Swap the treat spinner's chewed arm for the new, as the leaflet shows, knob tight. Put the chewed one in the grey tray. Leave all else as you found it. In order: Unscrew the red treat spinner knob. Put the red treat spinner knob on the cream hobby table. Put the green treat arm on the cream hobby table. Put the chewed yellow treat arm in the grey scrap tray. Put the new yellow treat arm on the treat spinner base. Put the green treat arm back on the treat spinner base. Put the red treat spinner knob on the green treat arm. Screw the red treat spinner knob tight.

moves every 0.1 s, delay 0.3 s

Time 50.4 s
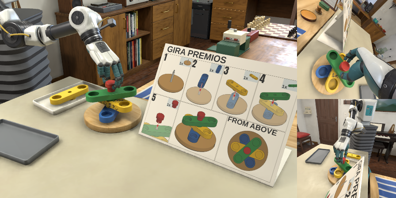C526 R468600487501600501554500416043t515517625i524576625m506576625r490540564l478540557e382570539

R499496501499521500500t500505499i500498500m500498500l501500500
R498497502499508500500t501511497i499496499m500496498r500500497l500501498
Rt502518495i499493498m500492497
Rt502519495i499491498m500490497r500500497l501500497
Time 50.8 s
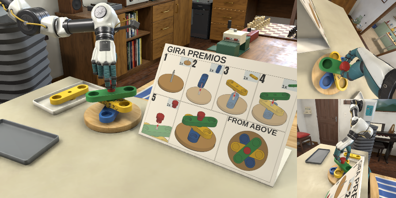C526 R468600487501600501502501400033t514523625i524570626m506571626r490540566l479539560e393560544

Ri499490498m500490497r500500497l501501498
Rt502518495m500490497l501501498
R499497501500492500500r500500497l500500498
R499498501500474500500l500500498
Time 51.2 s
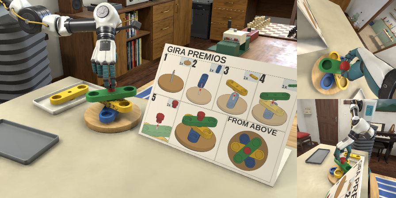C526 R468600487500600500500500400030t515525624i524569625m506571625r490540562l479540556e393559544

R499498501500457500500r500501497l500500498
R499498501500447500500
R499498500500443500500r500501497l500501498
R500498501500442500500
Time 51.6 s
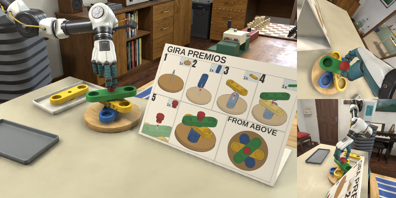C526 R468600487500600500531500405030t516525624i524569625m506570625r490540559l479540554e387566542

R500498501500442500500
R500498501500444499500t500519495r500501499l500501499
R500498501501447499500
R500498501501450500500
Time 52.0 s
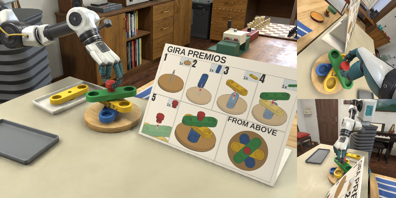C526 R468600487499600500590501455030t517525624i524569625m506569625r490541557l478541552e376571531

R500498501501453500500
R500498501501456500500
R500497502501469499500
R500497502501484499500t498516496i499493498m500494498r500501500
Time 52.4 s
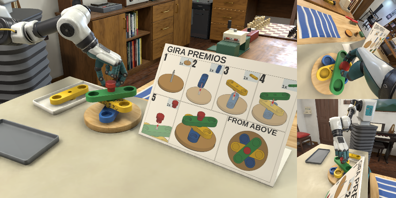C526 R468600487500600499597501525030t517524624i524569625m506569625r490542556l478542551e378562521

R499498502500507500500t499506499i500498500m500498500
R499498502500527500500t500499500i500501500m500501500r500499500
R499498502500540500500t500497500i500503500m500503500r500499500
R499498502501546500500t501496500i500505500m500505500
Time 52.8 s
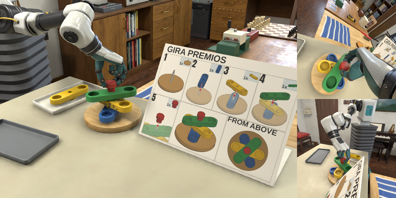C526 R468600487500600500588500547031t517524624i524569625m506569625r490543556l478542551e382555519

R500499502501550500500t500495500i499506500m500505500r500498502l500500502
R500499501500553500500t499497500r500499506l501498505
R499499502499556500500i500502500l501497504
R499499502499557501500t499500500r500500504l501498504
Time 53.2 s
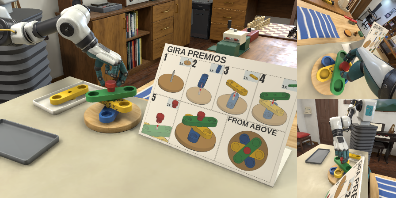C526 R468599487500600500599500489040t517519624i524574625m506574625r490541557l478542551e375568525

R499499502500559501500t499500500l500500503
R500498501499559500500r500500502l500500503
R499498501499557501500r500500502
R499498501499547501500t500511500i500489500m500490500r500500503l500499502
